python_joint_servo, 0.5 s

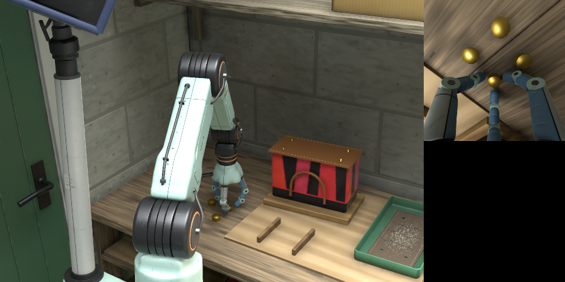R joints -21 42 96 -3 37 4, 488 193 20, 0 0 -100, 94 33 0, 36, tips 0 -27 146, 22 13 146, -23 13 146. Torso joints 308. Base. Camera -788 -693 990, 73 53 -44, 57 -82 -5
arm.servo_j([-0.365, 0.731, 1.677, -0.050, 0.649, 0.066])
arm.gripper.move(0.036)
arm.move_thumb(0.000, -0.027, 0.146)
arm.move_index(0.022, 0.013, 0.146)
arm.move_middle(-0.023, 0.013, 0.146)
torso.move(0.308)
base.move(0.000, 0.000, 0.000)

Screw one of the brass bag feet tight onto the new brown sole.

arm.servo_j([-0.365, 0.743, 1.676, -0.051, 0.635, 0.067])
arm.gripper.move(0.030)
arm.move_thumb(0.000, -0.024, 0.146)
arm.move_index(0.022, 0.012, 0.146)
arm.move_middle(-0.021, 0.012, 0.146)
